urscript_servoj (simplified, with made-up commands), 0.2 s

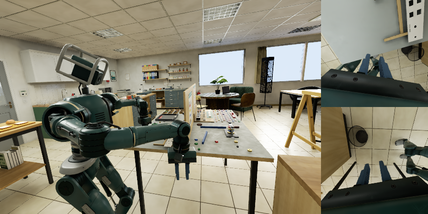R joints 88 39 -94 75 -90 85 -58, 557 -254 93, 0 0 -100, -100 -6 0, 28. L joints 77 64 -80 137 -96 93 -59, 311 221 111, 0 1 -100, 75 -66 0, 26. Torso joints 413. Base. Camera 539 -788 492, -10 98 -19, 99 9 -7
right: servoj([1.5429, 0.6868, -1.6447, 1.3047, -1.5692, 1.4765, -1.0162])
right: rq_move(190)
left: servoj([1.3410, 1.1195, -1.4003, 2.3919, -1.6717, 1.6242, -1.0366])
left: rq_move(195)
set_torso([0.413])
set_base([0.000, 0.000, 0.0000])

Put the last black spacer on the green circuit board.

right: servoj([1.5436, 0.6885, -1.6449, 1.3095, -1.5707, 1.4755, -1.0130])
left: servoj([1.3410, 1.1207, -1.4002, 2.3926, -1.6712, 1.6243, -1.0370])
set_base([0.058, -0.027, 0.1295])
